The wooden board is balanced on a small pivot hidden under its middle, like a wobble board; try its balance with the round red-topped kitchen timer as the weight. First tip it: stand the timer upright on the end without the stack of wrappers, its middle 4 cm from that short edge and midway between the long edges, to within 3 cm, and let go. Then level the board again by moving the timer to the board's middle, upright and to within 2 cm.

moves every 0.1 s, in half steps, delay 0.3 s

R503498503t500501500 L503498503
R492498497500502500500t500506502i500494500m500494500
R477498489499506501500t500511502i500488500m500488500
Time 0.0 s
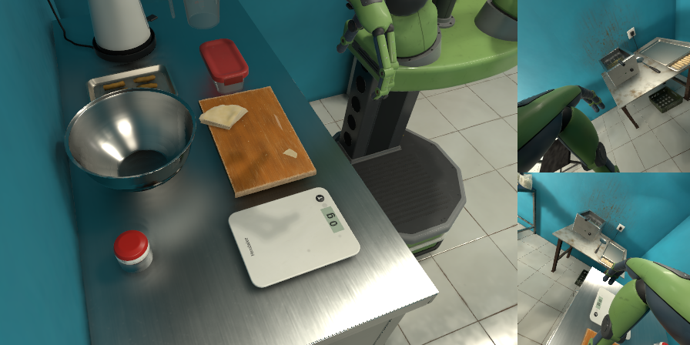C550 R541610406500600500536500407118t515472641i523610644m506610644e545531519 L675606396500600500464500593118t515527641i523390644m506390644e701527508

R448498474496516501500t500509501i500488500m500488500
R420500459494526503500i500495500m500495500
R397504448493536504500t500503502i500495500m500495500
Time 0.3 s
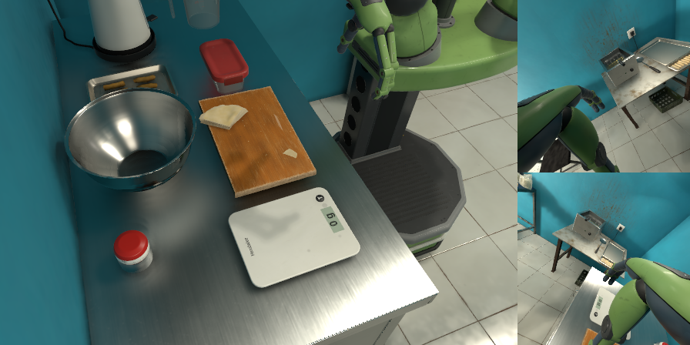C550 R541610406500600500536500407118t515475642i523609644m506609644e545531519 L675606396500600500464500593118t515527641i523390644m506390644e701527508

R387506440493544504500t500503501
R384510440490548504500t500506503m500498500
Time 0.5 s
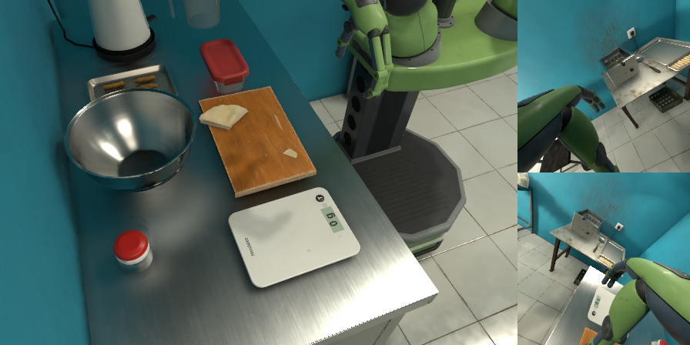C550 R538610404500600500533500406102t515483643i523599644m506600644e545530517 L675606396500600500464500593118t515527641i523390644m506390644e701527508

R386512441488550505500t500510504i500494500m500497500
R391514444488550505500t500500498i500500499m500499500
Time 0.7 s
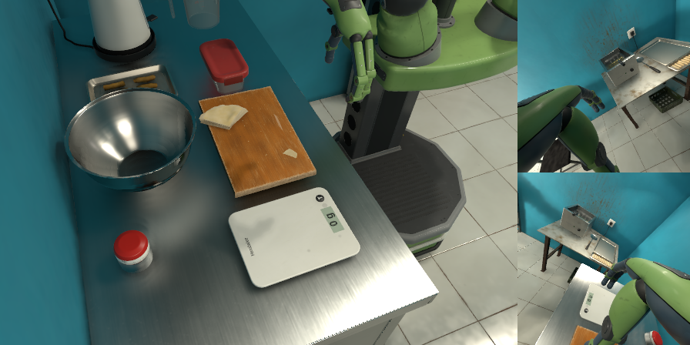C550 R530610400499600498525498403099t515484643i523597644m506598644e545530513 L675606396500600500464500593118t515527641i523390644m506390644e701527508

R395516446490550507500i500502500
R399516448490550507500t500498496i500503500
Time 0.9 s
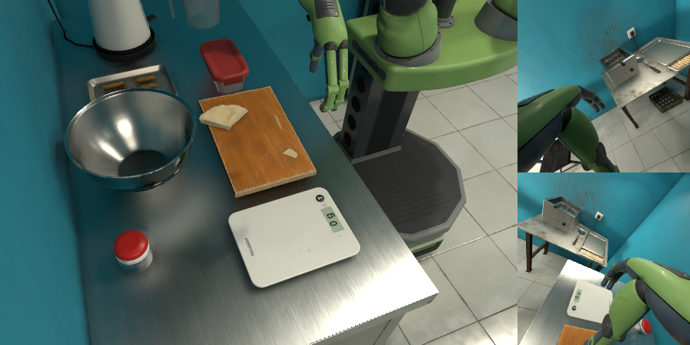C550 R521611395498600496512497401093t515487645i523594644m506595644e546529507 L675606396500600500464500593118t515527641i523390644m506390644e701527508

R401520449490550507500t500501499
R404522449488550505500
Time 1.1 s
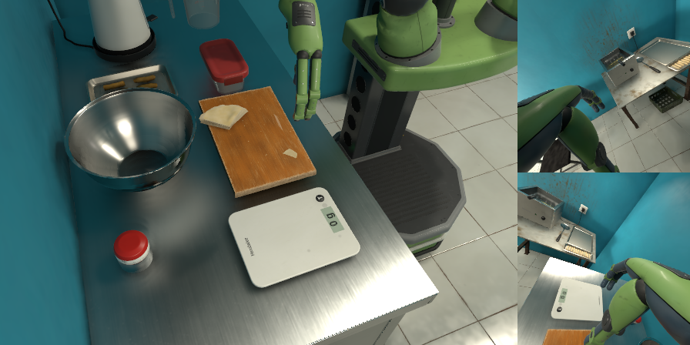C550 R511612390497600494498494400088t515490647i523591644m506594644e547528502 L675606396500600500464500593118t515527641i523390644m506390644e701527508

R405524451488550505500
R406526450488550505500
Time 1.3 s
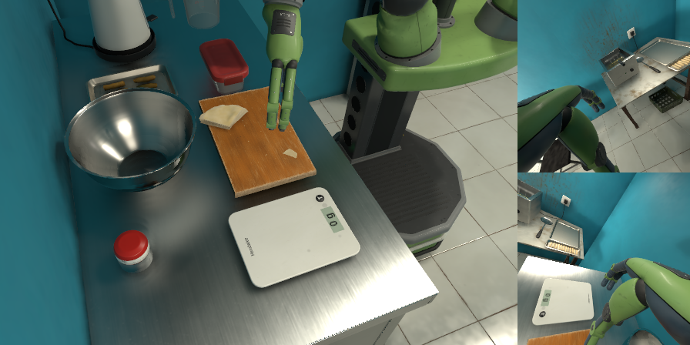C550 R503614385494600492485491402093t515487643i523595644m506594644e547528495 L675606396500600500464500593118t515527641i523390644m506390644e701527508

R406528450488550505500
R405532448488550505500
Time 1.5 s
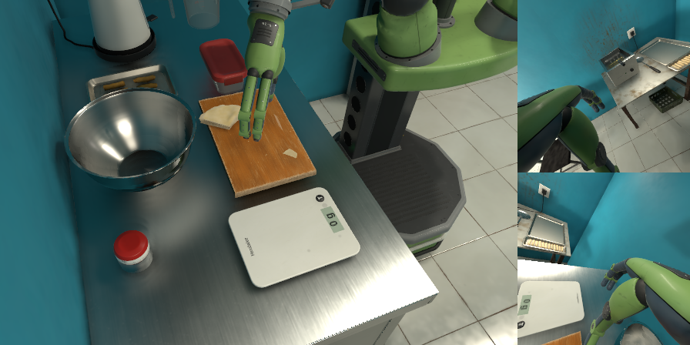C550 R495616381492599491471489405092t515488643i523594644m506594644e548528489 L675606396500600500464500593118t515527641i523390644m506390644e701527508

R405536448490552507500
R404542447490552507500
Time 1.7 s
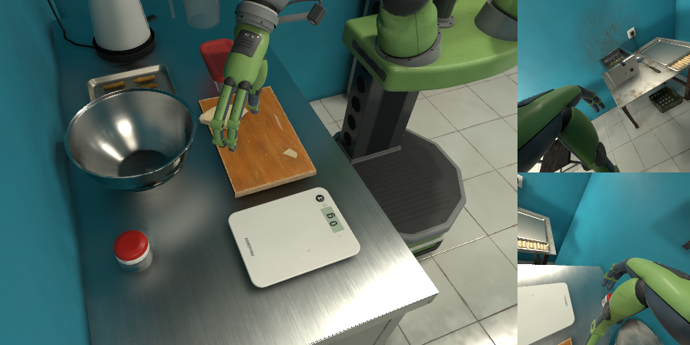C550 R487618377490599489459486410092t515488643i523594644m506594644e548530482 L675606396500600500464500593118t515527641i523390644m506390644e701527508

R402544445490550507500
R398552443488550508500
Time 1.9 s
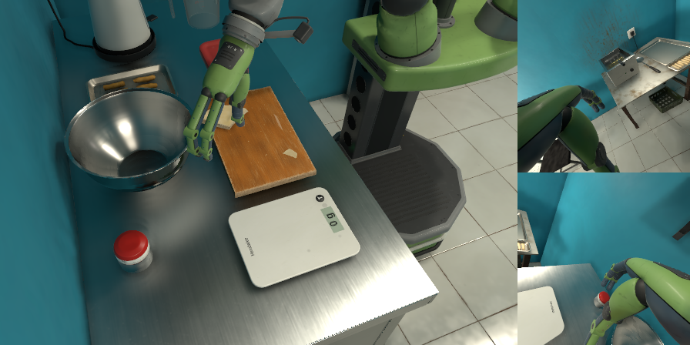C550 R480620373487598488447483417092t515488643i523594644m506594644e547532475 L675606396500600500464500593118t515527641i523390644m506390644e701527508

R394560442490548507500
R398574443490546507500
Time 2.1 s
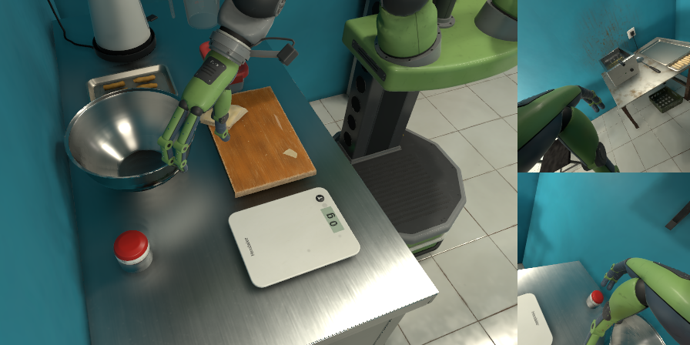C550 R472624368484598488436481426092t515488643i523594644m506594644e548535465 L675606396500600500464500593118t515527641i523390644m506390644e701527508

R405582448491540505500
R423582459493530504500
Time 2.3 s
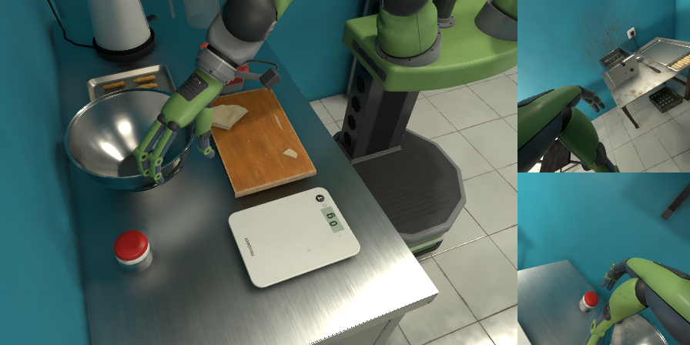C550 R464628364482598488426478436092t515488643i523594644m506594644e549539454 L675606396500600500464500593118t515527641i523390644m506390644e701527508

R445572471
R467552484497508503500
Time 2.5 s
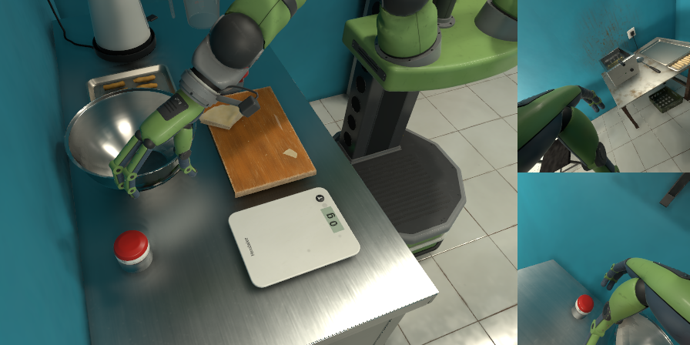C550 R455633359479597488419476447092t515488643i523594644m506594644e550547442 L675606396500600500464500593118t515527641i523390644m506390644e701527508

L501498504
R496510498
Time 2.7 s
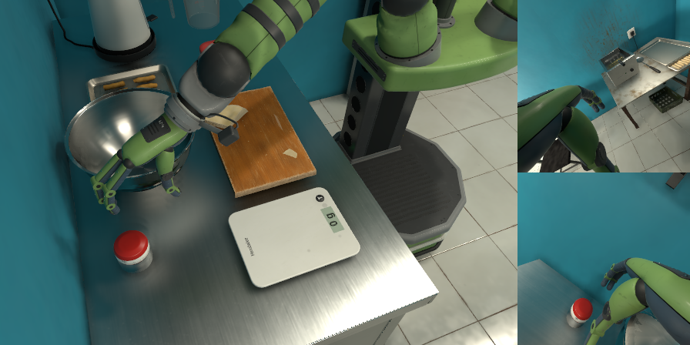C550 R448640355477597488415474455092t515488643i523594644m506594644e549556433 L675606396500600500464500593118t515527641i523390644m506390644e701527508

hold
hold
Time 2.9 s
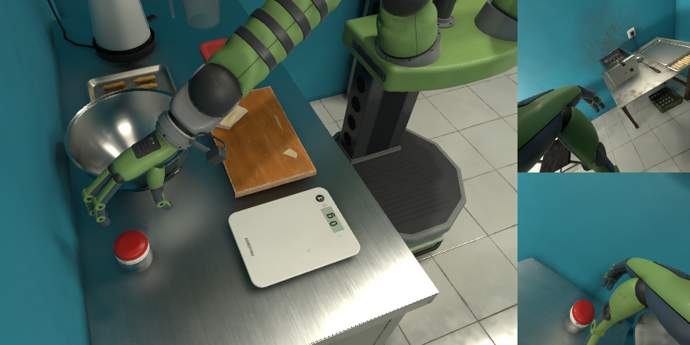C550 R444645353476596488413473458092t515488643i523594644m506594644e547561429 L675606396500600500464500593118t515527641i523390644m506390644e701527508

hold
hold
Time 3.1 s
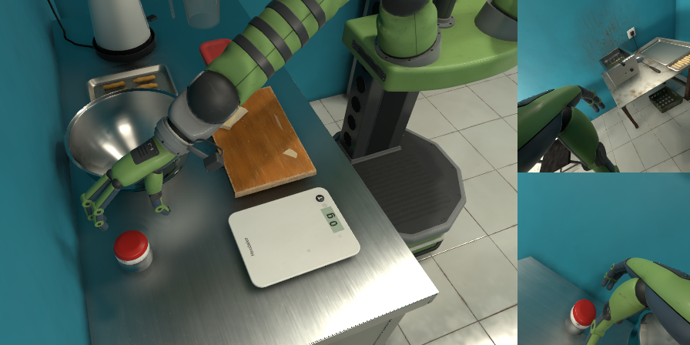C550 R444647353475596488413473458092t515488643i523594644m506594644e547563428 L675606396500600500464500593118t515527641i523390644m506390644e701527508

R501496504
R503494506
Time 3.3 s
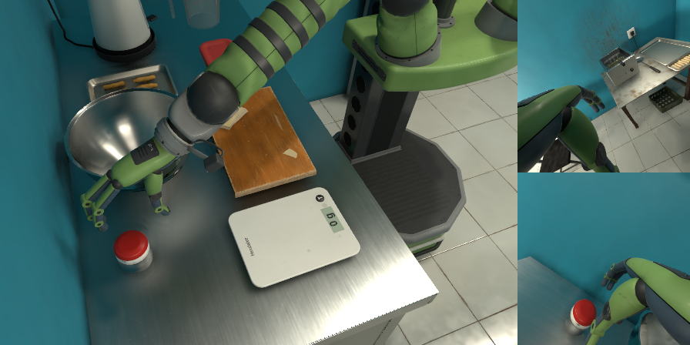C550 R443647353475596488413472458092t515488643i523594644m506594644e547563428 L675606396500600500464500593118t515527641i523390644m506390644e701527508

R503492506
hold
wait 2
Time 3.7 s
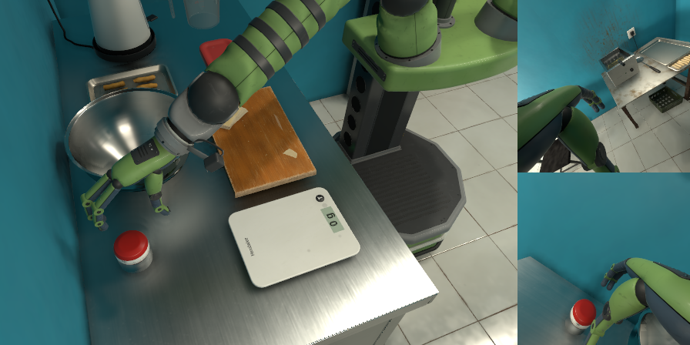C550 R444647353475596488413472458092t515488643i523594644m506594644e547563428 L675606396500600500464500593118t515527641i523390644m506390644e701527508

R497510497
R493528490
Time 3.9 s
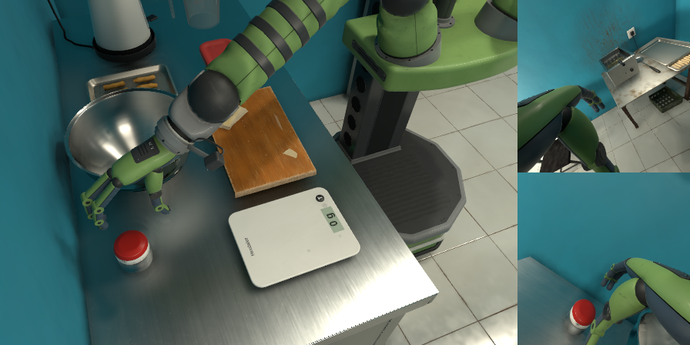C550 R444646353475596488413472458092t515488643i523594644m506594644e547562428 L675606396500600500464500593118t515527641i523390644m506390644e701527508

R487558482
R486580478t500503500i500497500m500497500
R487588479t500505500i500495500m500495500
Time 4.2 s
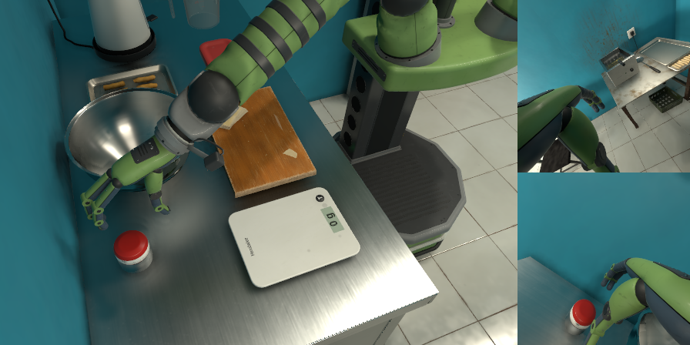C550 R443647353475596488413472458092t515488643i523594644m506594644e547563428 L675606396500600500464500593118t515527641i523390644m506390644e701527508

R491582487t500505501i500495500m500495500
R495564494t500506502i500495500m500498500
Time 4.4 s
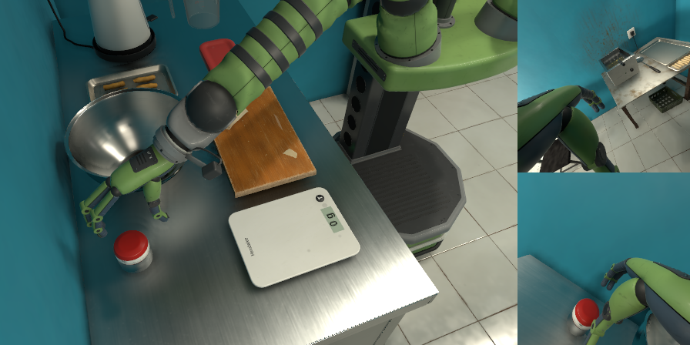C550 R442652351475596488413472458092t515488643i523594644m506594644e546566426 L675606396500600500464500593118t515527641i523390644m506390644e701527508

R497548500t500501500i500498500m500499500
R501528501
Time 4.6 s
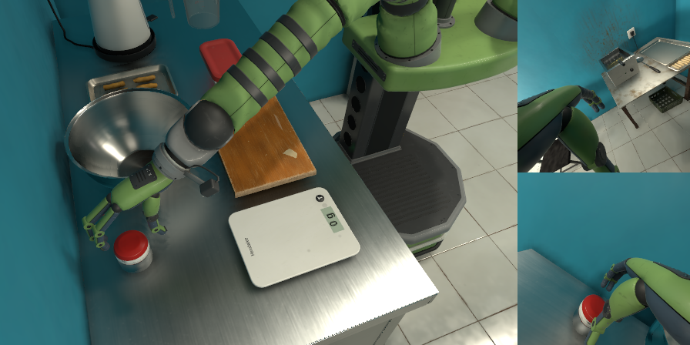C550 R441659349475596488413473458084t515492643i523591644m506590644e545571423 L675606396500600500464500593118t515527641i523390644m506390644e701527508

hold
hold
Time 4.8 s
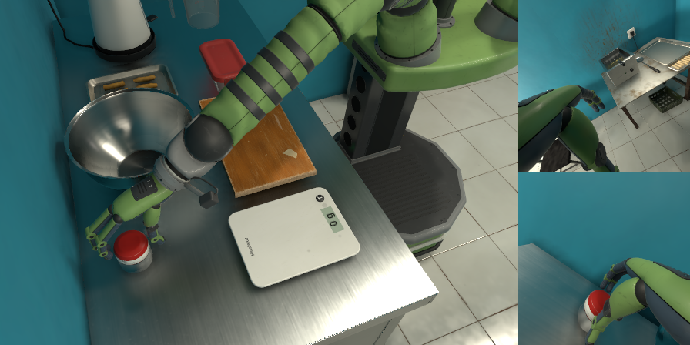C550 R440665348475596488413473458079t515494644i523588644m506589644e544576420 L675606396500600500464500593118t515527641i523390644m506390644e701527508

hold
hold
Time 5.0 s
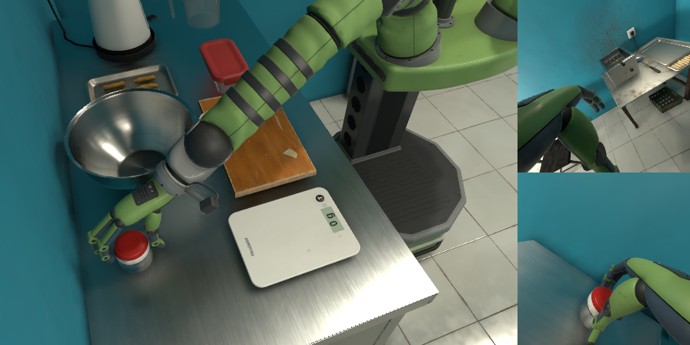C550 R440667348475596488413472458080t515494644i523588644m506589644e544578419 L675606396500600500464500593118t515527641i523390644m506390644e701527508

hold
Rt500503501i500497500m500497500
Rt500505501i500495500m500495500
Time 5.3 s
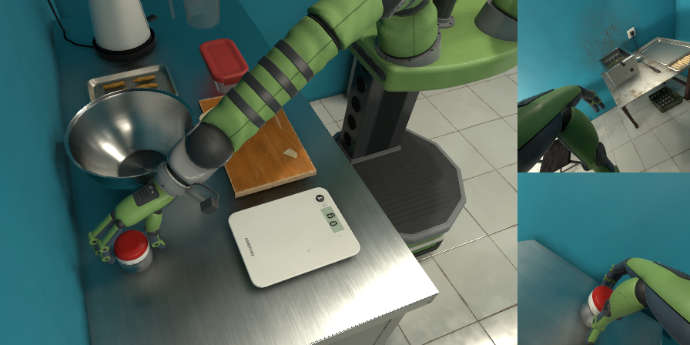C550 R441668348475596488413472458080t515494644i523588644m506589644e544578419 L675606396500600500464500593118t515527641i523390644m506390644e701527508

R500496503i500495500m500495500
Rt500504501i500495500m500495500
Ri500498500m500499500
Rt500508502i500495499m500498499
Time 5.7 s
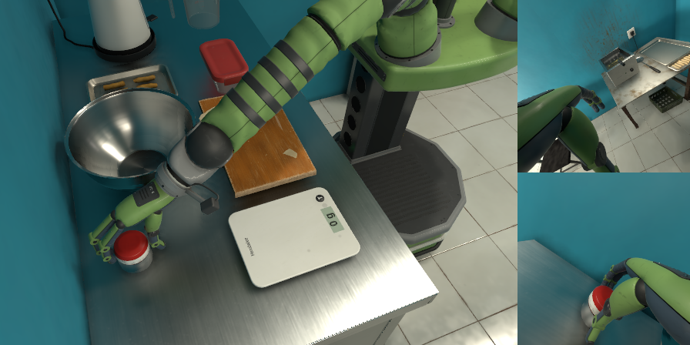C550 R441668348475596488413472458075t515496644i523585644m506586644e544578419 L675606396500600500464500593118t515527641i523390644m506390644e701527508

Rt500514503i499491499m500496499
Rt500515503m500495499
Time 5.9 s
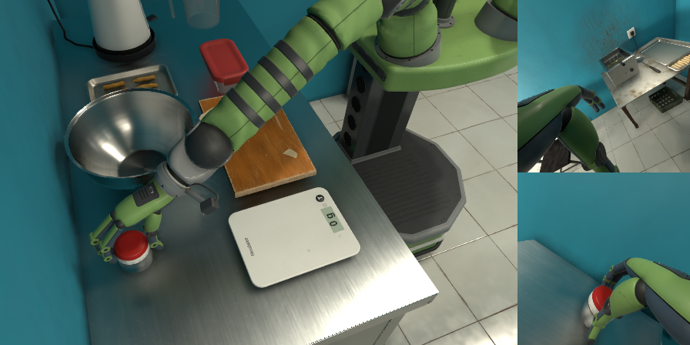C550 R440668348475596488413472458071t516498645i523583644m506584644e544578419 L675606396500600500464500593118t515527641i523390644m506390644e701527508

R501494501t500514502i499489499m500493499
R501480499
R504460496
R516428497500504500500
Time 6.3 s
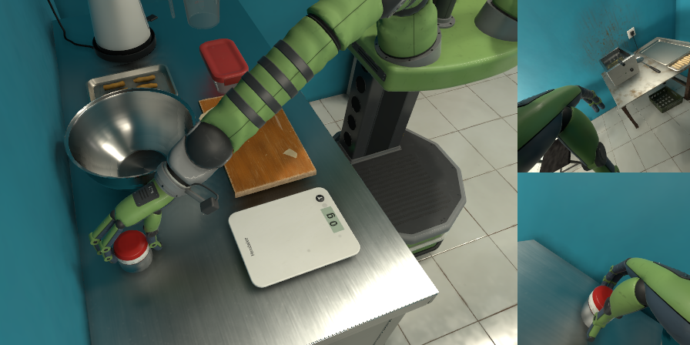C550 R440668348475596488413472458068t515501646i523583644m506584644e544578419 L675606396500600500464500593118t515527641i523390644m506390644e701527508

R532406503500508500500
R561410526500516500500
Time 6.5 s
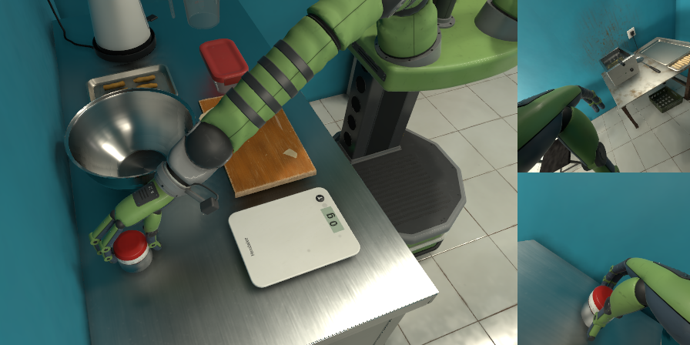C550 R440668348475596488413472458067t515501646i523583644m506584644e544578419 L675606396500600500464500593118t515527641i523390644m506390644e701527508

R586432554501524501500e611434498
R605460575501530501500
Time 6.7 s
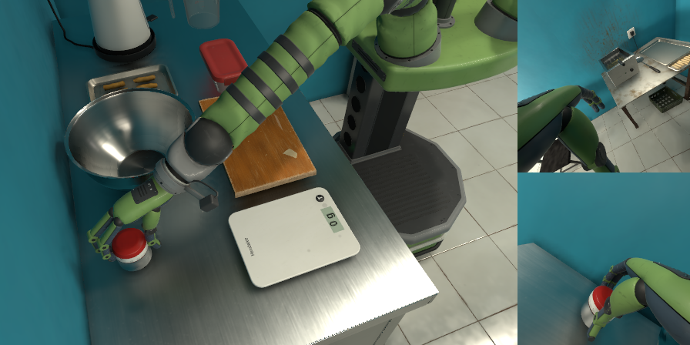C550 R441664348475596488413472459067t515501646i523583644m506584644e544576420 L675606396500600500464500593118t515527641i523390644m506390644e701527508

R611478588501536501500
R612488593501540501500
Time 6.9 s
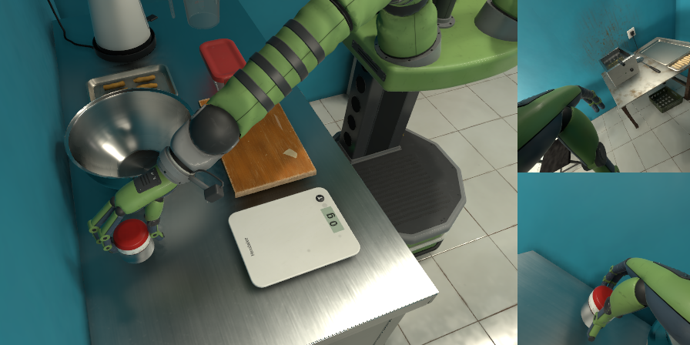C550 R444656348475596489412472462067t515501646i523583644m506584644e549571421 L675606396500600500464500593118t515527641i523390644m506390644e701527508

R612492595500544503500
R614494594500544503500
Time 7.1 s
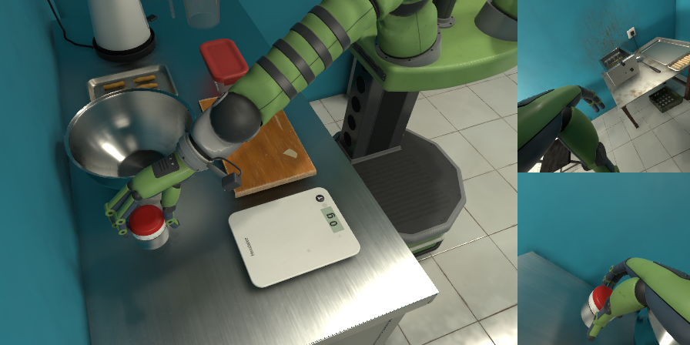C550 R452652353474596491409472468067t515501646i523583644m506584644e559565420 L675606396500600500464500593118t515527641i523390644m506390644e701527508

R615494596501544501500
R614496594501542501500
